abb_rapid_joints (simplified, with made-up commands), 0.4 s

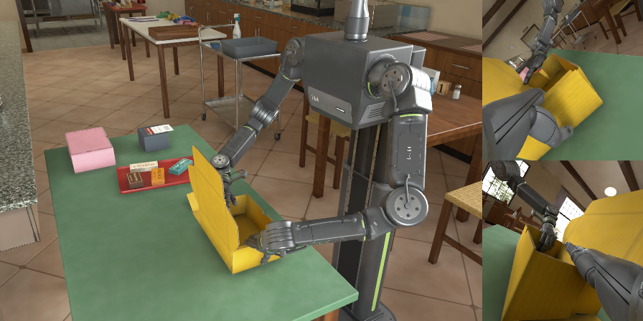R joints 5 35 -36 87 114 -36 -80, 412 -85 30, 8 58 -81, 51 68 53, 25, tips 44 88 63, 23 122 80, 4 129 85, -14 122 82, -34 103 72. L joints 22 34 -43 83 83 -63 -78, 424 122 18, 1 -12 -99, 5 99 -12, 8, tips 14 -29 103, 17 -47 103, 3 -52 104, -10 -49 101, -24 -51 92. Torso joints 812. Base. Camera 901 884 796, -43 -78 -46, -88 48 0
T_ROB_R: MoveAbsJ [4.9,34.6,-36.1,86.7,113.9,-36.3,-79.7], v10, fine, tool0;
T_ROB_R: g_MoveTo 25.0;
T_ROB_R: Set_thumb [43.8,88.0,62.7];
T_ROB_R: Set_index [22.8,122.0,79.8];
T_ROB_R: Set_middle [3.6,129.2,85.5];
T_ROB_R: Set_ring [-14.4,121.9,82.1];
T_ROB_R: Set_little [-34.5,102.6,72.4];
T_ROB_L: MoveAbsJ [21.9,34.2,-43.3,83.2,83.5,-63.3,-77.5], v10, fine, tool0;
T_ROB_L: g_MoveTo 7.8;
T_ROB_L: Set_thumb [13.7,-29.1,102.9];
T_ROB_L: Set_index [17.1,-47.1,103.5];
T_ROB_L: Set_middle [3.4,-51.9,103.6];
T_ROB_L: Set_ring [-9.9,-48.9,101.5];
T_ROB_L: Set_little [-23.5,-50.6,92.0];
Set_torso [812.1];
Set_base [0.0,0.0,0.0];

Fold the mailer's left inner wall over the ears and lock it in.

T_ROB_R: MoveAbsJ [5.2,34.4,-36.1,86.1,114.2,-36.7,-79.6], v10, fine, tool0;
T_ROB_R: g_MoveTo 25.9;
T_ROB_R: Set_thumb [47.0,87.4,62.6];
T_ROB_R: Set_index [22.7,121.8,80.4];
T_ROB_R: Set_middle [3.2,128.6,85.3];
T_ROB_R: Set_ring [-14.3,121.9,82.0];
T_ROB_R: Set_little [-33.4,99.9,75.2];
T_ROB_L: MoveAbsJ [23.7,33.1,-46.9,83.1,76.2,-63.6,-71.5], v40, fine, tool0;
T_ROB_L: g_MoveTo 0.3;
T_ROB_L: Set_thumb [13.7,-36.7,100.9];
T_ROB_L: Set_index [17.1,-45.5,102.8];
T_ROB_L: Set_middle [3.4,-52.2,103.6];
T_ROB_L: Set_ring [-9.9,-48.2,101.4];
T_ROB_L: Set_little [-22.4,-50.6,91.8];
Set_torso [810.9];
Set_base [0.1,0.1,0.0];
